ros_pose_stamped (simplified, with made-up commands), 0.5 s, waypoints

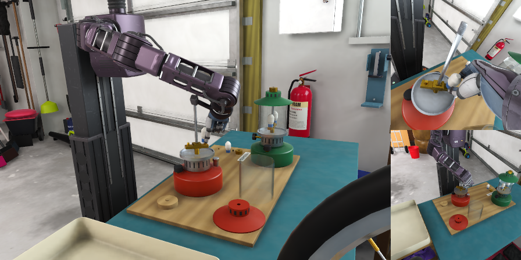R 473 -143 991, -29 -7 -95, -34 94 4, 2, tips 14 30 104, 13 51 105, 5 38 53, -8 36 47, -18 35 43. Base. Camera 866 -955 1281, -45 85 -28, 89 46 -4
pose: {position: {x: 0.4727, y: -0.1433, z: 0.9908}, orientation: {x: 0.176, y: -0.972, z: 0.006, w: 0.153}}
gripper: {position: 0.0019}
thumb: {thumb_x: 0.0139, thumb_y: 0.0299, thumb_z: 0.1043}
index: {index_x: 0.0130, index_y: 0.0511, index_z: 0.1047}
middle: {middle_x: 0.0054, middle_y: 0.0378, middle_z: 0.0525}
ring: {ring_x: -0.0081, ring_y: 0.0357, ring_z: 0.0467}
little: {little_x: -0.0184, little_y: 0.0353, little_z: 0.0428}
base: {forward: 0.0000, left: 0.0000, turn_left: 0.000}

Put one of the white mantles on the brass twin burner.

pose: {position: {x: 0.4741, y: -0.1432, z: 0.9856}, orientation: {x: 0.175, y: -0.971, z: 0.011, w: 0.160}}
gripper: {position: 0.0000}
thumb: {thumb_x: 0.0147, thumb_y: 0.0424, thumb_z: 0.1003}
index: {index_x: 0.0154, index_y: 0.0392, index_z: 0.1010}
middle: {middle_x: 0.0054, middle_y: 0.0379, middle_z: 0.0525}
ring: {ring_x: -0.0082, ring_y: 0.0354, ring_z: 0.0468}
little: {little_x: -0.0180, little_y: 0.0346, little_z: 0.0430}
base: {forward: 0.0000, left: 0.0001, turn_left: 0.000}
